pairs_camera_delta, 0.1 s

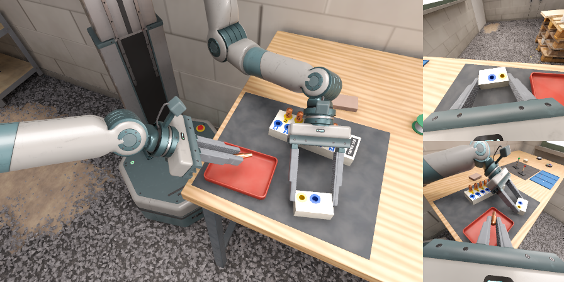R 53 35 646, 81 19 55, 21 78 -59, 14. L 231 129 640, -8 100 -1, -99 -8 15, 80. Camera 1451, -7 -59 -80

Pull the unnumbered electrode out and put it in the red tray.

R: position x=+0 y=+0 z=-1 rotation rx=+0.0 ry=+0.0 rz=+0.0 grip=-14 | L: position x=+0 y=+0 z=+1 rotation rx=+0.1 ry=+0.0 rz=+0.0 grip=+28
